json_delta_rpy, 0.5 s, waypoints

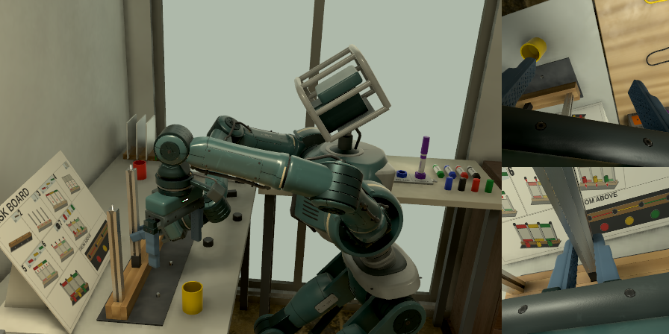R 576 89 132, 87 -24 -42, -27 -96 0, 20. L 497 355 245, 0 0 -100, 70 71 0, 110. Base. Camera 538 1233 763, -19 -91 -37, -98 19 3

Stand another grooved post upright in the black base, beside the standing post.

{"right": {"position": {"x": -0.4, "y": 0.2, "z": -12.9}, "rotation": {"roll": 0.0, "pitch": -0.1, "yaw": 0.0}, "grip": 0.00}, "left": {"position": {"x": -0.1, "y": 0.0, "z": 0.1}}, "base": {"forward": -0.1, "left": 0.0, "turn_left": 0.0}}
